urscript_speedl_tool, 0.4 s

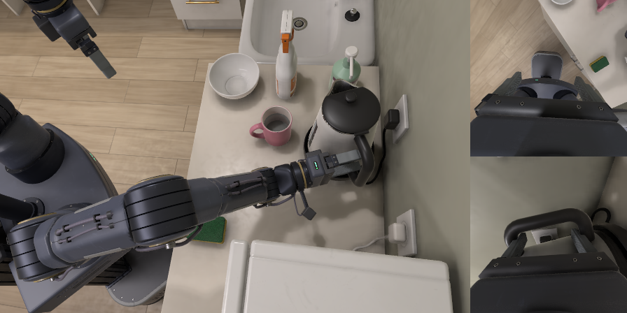R 185 710 261, 98 -1 22, -1 100 6, 92. L -345 472 426, 0 100 0, 61 0 -79, 110. Camera 840, -13 92 37, 99 14 0

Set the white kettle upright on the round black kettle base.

speedl(in_tool([0.002, 0.018, 0.000, -0.01, 0.00, -0.05]), a=5) # right
rq_move(0) # right
speedl(in_tool([-0.001, 0.000, 0.000, 0.00, 0.00, 0.00]), a=5) # left
rq_move(0) # left
